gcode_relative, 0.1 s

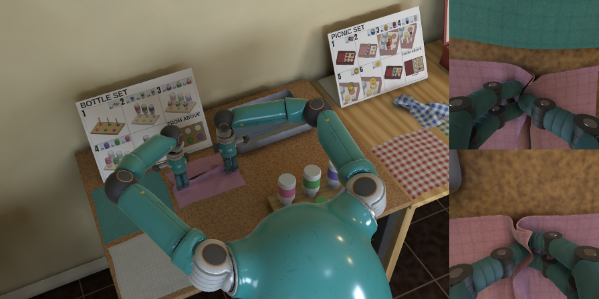R 562 -31 16, 0 -1 -100, -100 5 0, 0, tips 0 -5 140, 12 7 144, -12 5 145. L 575 148 17, 0 0 -100, 100 -7 0, 0, tips 0 3 140, 12 -10 145, -12 -7 144. Base. Camera -560 433 1405, 63 -26 -73, -43 -90 -6

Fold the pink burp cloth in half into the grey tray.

T2 G91 G1 X0.0 Y0.0 Z0.0 A0.0 B0.0 C0.0 S32.1
T2 M100 (thumb) 0.0 25.0 5.0
T2 M100 (index) 0.0 -22.1 3.0
T2 M100 (middle) 0.0 -22.0 3.0
